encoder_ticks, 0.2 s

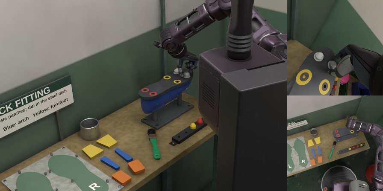R joints 111 6 -134 85 93 -81 142, 542 -87 162, 0 0 -100, 33 -94 0, 18, tips 12 18 104, 13 60 105, 5 37 56, -8 34 49, -18 34 44. Torso joints 700. Base. Camera -838 569 959, 82 -28 -50, -35 -93 -5
3311,2120,519,3015,3104,1125,3663,18,12,18,104,13,60,105,5,37,56,-8,34,49,-18,34,44,700,0,0,2048

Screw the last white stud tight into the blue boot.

3310,2121,519,3018,3104,1126,3664,18,12,18,104,13,61,105,5,37,61,-8,33,54,-17,33,48,700,0,0,2048
